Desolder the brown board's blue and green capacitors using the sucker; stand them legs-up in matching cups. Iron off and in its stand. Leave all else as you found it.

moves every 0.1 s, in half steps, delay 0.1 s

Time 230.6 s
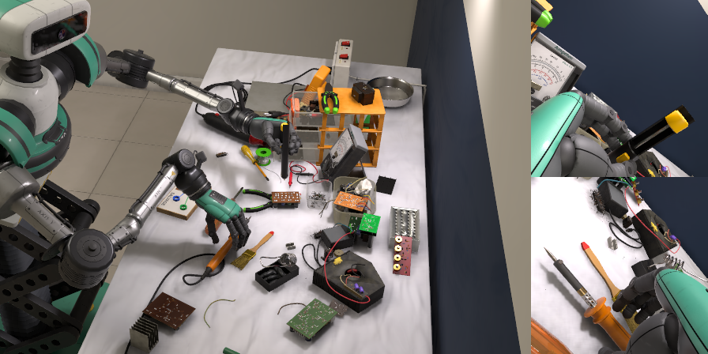C537 R490790578504598483596492475042t516519624i521576625m504576625r488576621l473578609e424751517 L523757626520509403402503480014t515470625i523441625m506440625r490457556l478458550e419752714

R501492497523524498500
R501492497523524498500
R502490499523524498500
R502492499521522499500
R500494500513514500500
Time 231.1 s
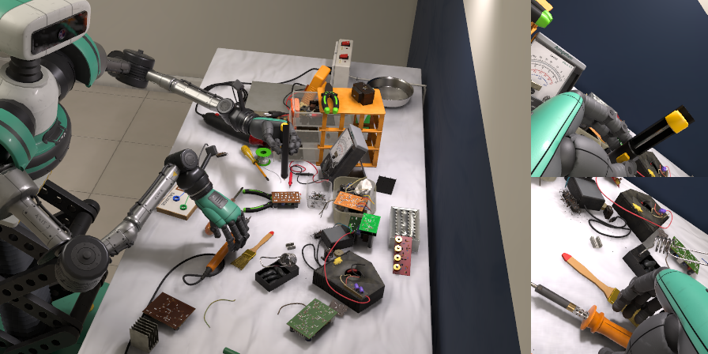C537 R491788579504600506587499452042t515519624i521575625m504576625r488576621l473578609e421755517 L523757626520509403402503480014t515470625i523441625m506440625r490457556l478458550e419752714

R499498498
hold
hold
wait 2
R503508501498492501500i500499500m500499500r500496500l500496500e501494493
R503516501498484501500t500506500i500497500m500498500
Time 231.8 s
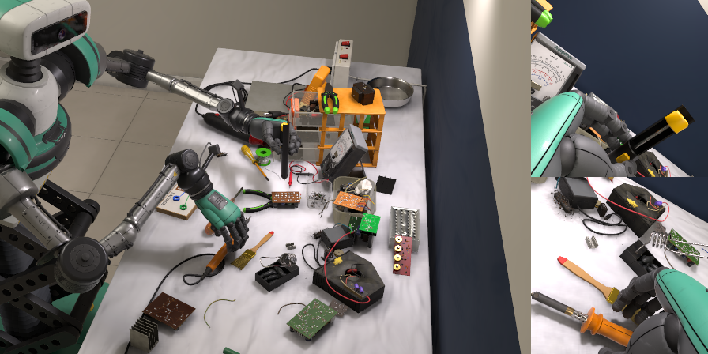C537 R491788579504600508587500450042t515519624i521575625m504576625r488576621l473578609e421756517 L523757626520509403402503480014t515470625i523441625m506440625r490457556l478458550e419752714

R503518501t500502500i500498500r500499500l500499500
R501516502500494500500t500503500i500498500r500499500l500499500
R500510500t500510498i500494499m500496499
Rt500501500i500499500m500499500
Rt500508498i500495499m500497499
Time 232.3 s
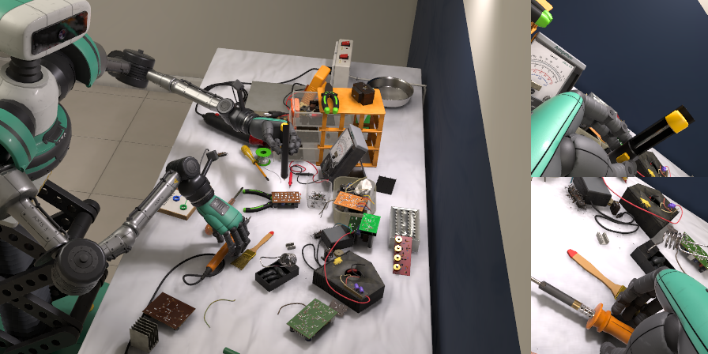C537 R491792579503600507590501457029t516527623i521570625m504572625r488572621l473574609e420756515 L523757626520509403402503480014t515470625i523441625m506440625r490457556l478458550e419752714

Rt499498501i500499501m500498501r500498500l500498500
Rt500501501i500497501m500496501r500496500l500495500
Rt500500501i500497500m500496500
Rt500503501i500494500m500494500r500496500l500495500
Rt500504500i500494500m500494500r500496500l500495500
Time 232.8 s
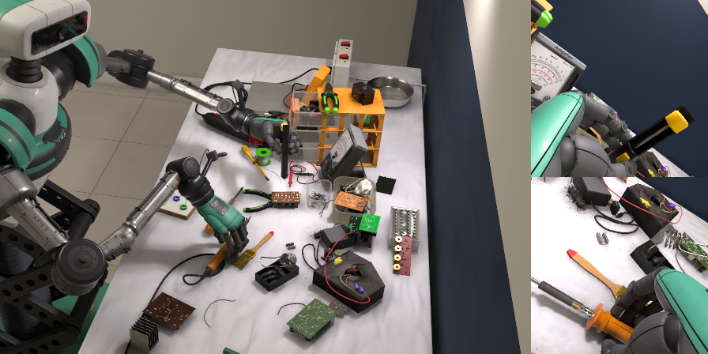C537 R491792579503600507590501457023t515528624i521565625m504567625r488568621l473569609e420756515 L523757626520509403402503480014t515470625i523441625m506440625r490457556l478458550e419752714

Rt500504500i500495500r500496500l500495500
Rt500505500i500494500m500495500r500496500l500495500
Rt500500499i500499500m500494500r500496500l500495500
Rt500504499i500497499m500498499r500493500l500494500
Rt501513496i500494497m500498498r500499500l500495500
